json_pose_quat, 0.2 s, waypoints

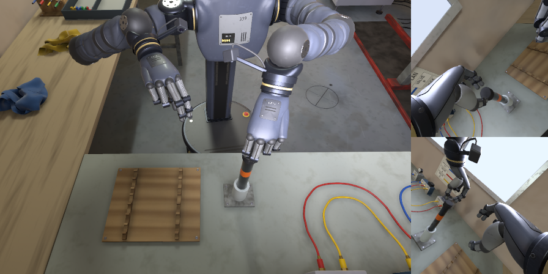R 558 -236 1113, 47 17 -87, 82 28 50, 64, tips 15 7 124, 24 86 125, 6 86 126, -10 40 66, -21 39 59. L 660 -80 1073, 0 0 -100, -91 42 0, 26, tips 15 -25 124, 24 -67 125, 6 -66 126, -10 -40 66, -21 -39 60. Base. Camera 927 -221 1530, -56 7 -83, 14 99 -1
{"right": {"position": [0.558, -0.236, 1.113], "rotation": [0.149, 0.560, 0.787, 0.212], "gripper": 0.064, "thumb": [0.015, 0.007, 0.124], "index": [0.024, 0.086, 0.125], "middle": [0.006, 0.086, 0.126], "ring": [-0.010, 0.040, 0.066], "little": [-0.021, 0.039, 0.059]}, "left": {"position": [0.660, -0.080, 1.073], "rotation": [0.002, 0.537, -0.844, 0.001], "gripper": 0.026, "thumb": [0.015, -0.025, 0.124], "index": [0.024, -0.067, 0.125], "middle": [0.006, -0.066, 0.126], "ring": [-0.010, -0.040, 0.066], "little": [-0.021, -0.039, 0.060]}, "base": [0.000, 0.000, 0.000]}

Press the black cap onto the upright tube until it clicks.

{"right": {"middle": [0.006, 0.086, 0.125], "ring": [-0.010, 0.040, 0.065]}, "left": {"gripper": 0.018, "thumb": [0.015, -0.029, 0.124], "index": [0.024, -0.062, 0.125], "middle": [0.006, -0.060, 0.126]}}
